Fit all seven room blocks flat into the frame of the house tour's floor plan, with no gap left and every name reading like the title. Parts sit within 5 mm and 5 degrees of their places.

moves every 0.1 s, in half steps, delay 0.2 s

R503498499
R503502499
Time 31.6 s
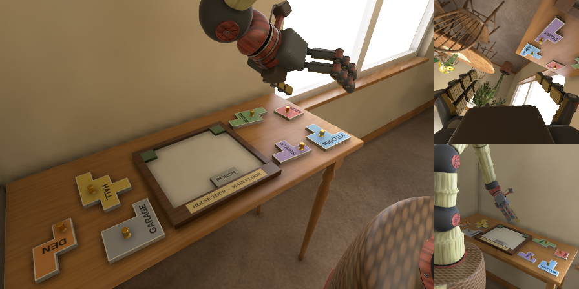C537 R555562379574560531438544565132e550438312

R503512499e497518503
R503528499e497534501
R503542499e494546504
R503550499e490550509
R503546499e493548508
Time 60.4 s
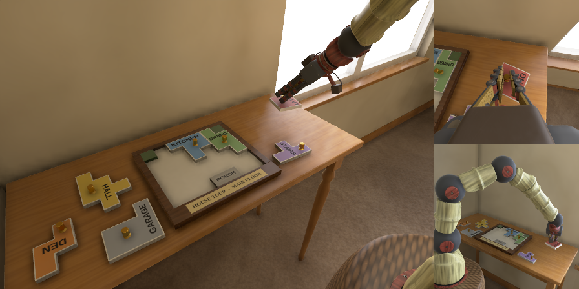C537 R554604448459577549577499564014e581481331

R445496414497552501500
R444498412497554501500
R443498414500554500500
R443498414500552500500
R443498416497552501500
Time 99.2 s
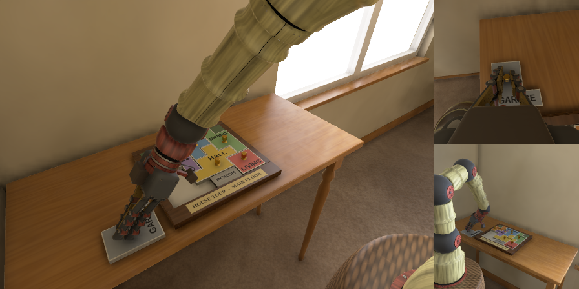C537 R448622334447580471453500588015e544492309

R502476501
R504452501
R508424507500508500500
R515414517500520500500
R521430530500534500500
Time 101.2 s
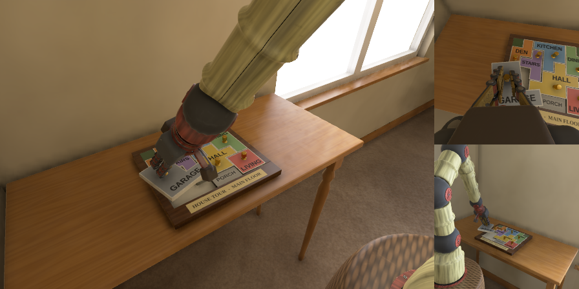C537 R468605367460579546575500566014e552470299

R510538513501518498500
R505530504500506500500
R502518501
hold
hold
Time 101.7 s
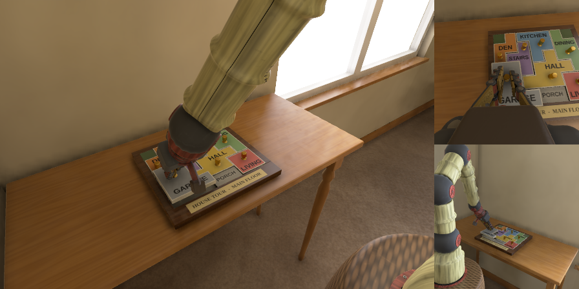C537 R471614371470580553586499550014e546476301

hold
hold
hold
R506502502500502500500
R506506507
R504508506
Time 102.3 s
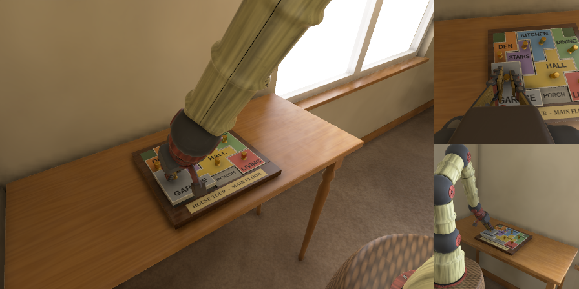C537 R471615371470580553586499550014e546476302

R504506501
R503506499
R502506501
R504510501
R504512500
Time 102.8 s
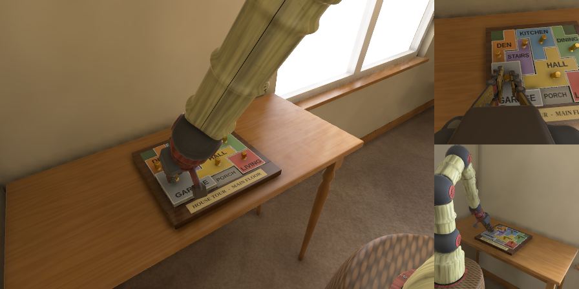C537 R471618372471580553587499550014e545478302

R503506499
hold
hold
hold
hold
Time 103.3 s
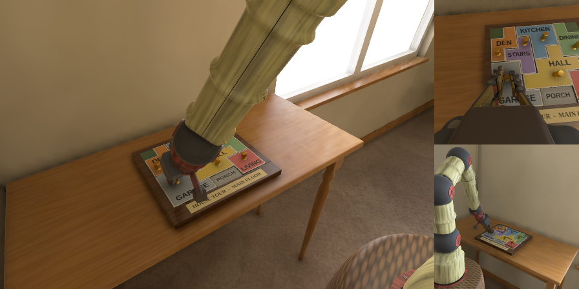C537 R471620372471580553587499550014e544480303

R502498501498498499516
hold
R504498501500500500500
hold
hold
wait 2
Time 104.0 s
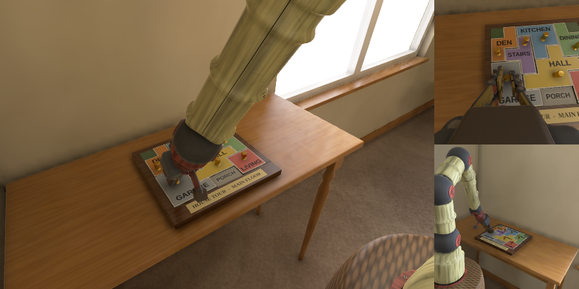C537 R471620372470580552586499550019e544480303

hold
R503490497
R505474493
R507448492
R511422489
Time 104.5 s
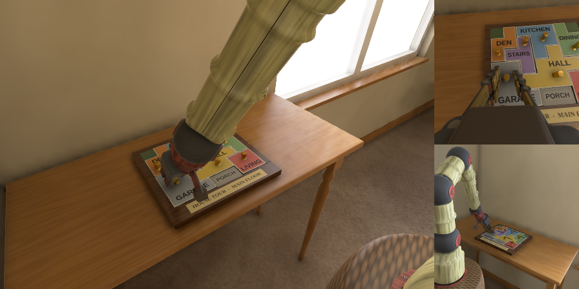C537 R471619372471580552586499550031e545479303

R514410482499500502529
R518410470
R522420466
R522434466
R520452471
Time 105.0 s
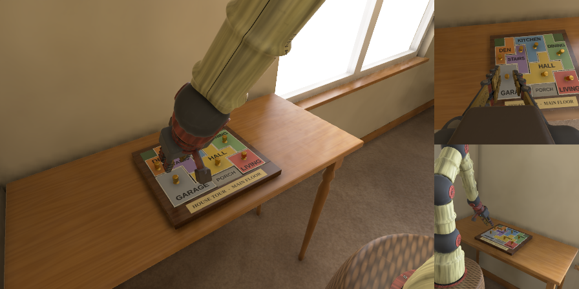C537 R475598366469580552586500551031e556462295

R516468476
R512480485
R507490494
hold
hold
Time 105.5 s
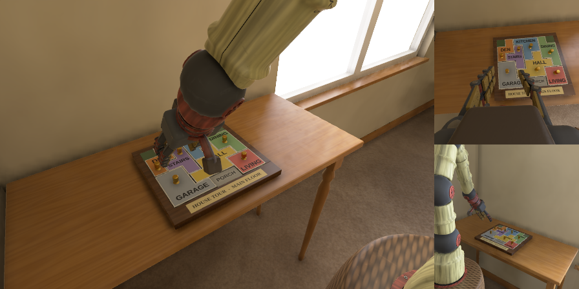C537 R478589360470580552586500550060e562456290

hold
hold
hold
hold
hold
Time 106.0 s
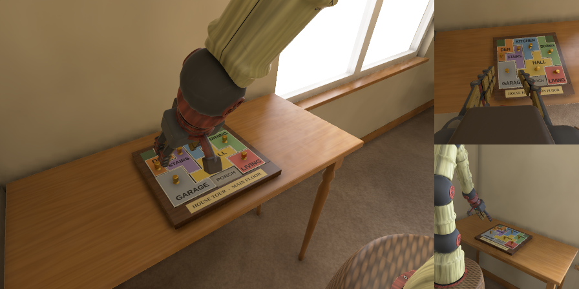C537 R478589360470580552586500550060e562456290

hold
hold
hold
hold
hold
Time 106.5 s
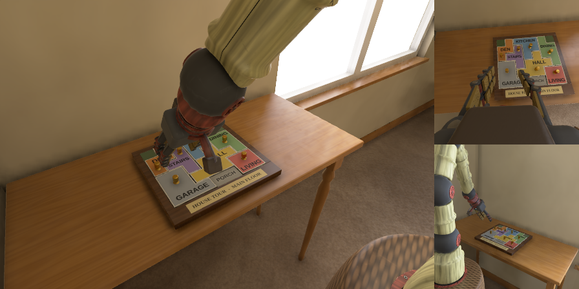C537 R478589360470580552586500550060e562456290

done
